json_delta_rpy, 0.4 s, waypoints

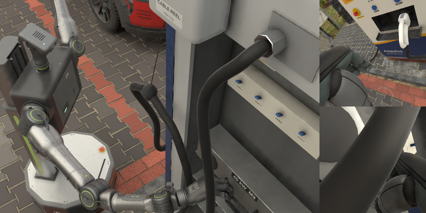R 955 -456 1069, 87 18 -46, 36 39 85, 0, tips 18 51 147, 20 63 149, 4 67 151, -15 68 145, -33 60 130. L 333 368 1245, 0 0 -100, -100 0 0, 114, tips 18 13 147, 25 -124 148, 5 -124 149, -15 -125 145, -33 -123 122. Camera 831 -1131 2268, -12 65 -75, 98 17 -1

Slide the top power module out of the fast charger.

{"right": {"position": {"x": -5.2, "y": -9.0, "z": 2.1}, "rotation": {"roll": 0.5, "pitch": 0.2, "yaw": -0.4}, "thumb": {"thumb_x": 4.6, "thumb_y": 30.6, "thumb_z": -15.6}, "index": {"index_x": 3.4, "index_y": -21.0, "index_z": -9.2}, "middle": {"middle_x": 1.1, "middle_y": -15.0, "middle_z": -7.7}, "ring": {"ring_x": 0.9, "ring_y": -5.4, "ring_z": -1.8}, "little": {"little_x": 0.1, "little_y": 0.0, "little_z": 0.0}}, "left": {"position": {"x": -1.3, "y": -1.4, "z": 0.8}, "rotation": {"roll": 0.1, "pitch": -0.1, "yaw": 0.0}}}
